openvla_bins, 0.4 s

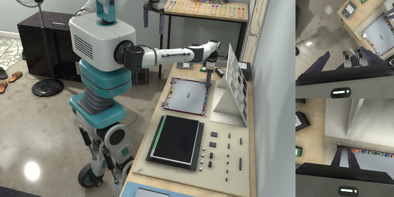R 369 -89 1817, -1 82 58, -25 56 -79, 24. L 34 -424 1795, -1 82 58, 64 45 -62, 128. Base. Camera 1003, 1 -82 -58

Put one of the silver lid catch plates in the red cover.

128 119 121 128 128 128 44 128 128 128 128 128 128 255 128 128 128
